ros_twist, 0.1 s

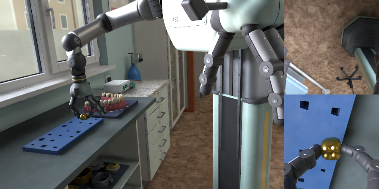R 424 -366 76, 1 0 -100, -87 50 -1, 24, tips 0 -22 144, 23 89 139, 0 19 146, -23 89 139. L 354 433 312, 0 0 -100, 0 -100 0, 126, tips 0 76 145, 23 -74 147, 0 -74 147, -23 -74 147. Base. Camera 613 668 403, -41 -88 -24, -90 43 -7

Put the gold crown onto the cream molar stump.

right_twist: {linear: {x: -0.116, y: -0.145, z: 0.108}, angular: {x: 0.00, y: -0.01, z: 0.48}}
right_gripper: {position: 0.009}
right_thumb: {thumb_x: 0.000, thumb_y: 0.000, thumb_z: 0.000}
right_index: {index_x: 0.000, index_y: -0.024, index_z: 0.013}
right_middle: {middle_x: 0.000, middle_y: 0.000, middle_z: 0.000}
right_ring: {ring_x: 0.000, ring_y: -0.024, ring_z: 0.013}
left_twist: {linear: {x: 0.002, y: 0.003, z: -0.002}, angular: {x: 0.00, y: 0.00, z: 0.00}}
left_gripper: {position: 0.126}
left_thumb: {thumb_x: 0.000, thumb_y: 0.000, thumb_z: 0.000}
left_index: {index_x: 0.000, index_y: 0.000, index_z: 0.000}
left_middle: {middle_x: 0.000, middle_y: 0.000, middle_z: 0.000}
left_ring: {ring_x: 0.000, ring_y: 0.000, ring_z: 0.000}
cmd_vel: {linear: {x: 0.000, y: 0.000}, angular: {z: 0.00}}
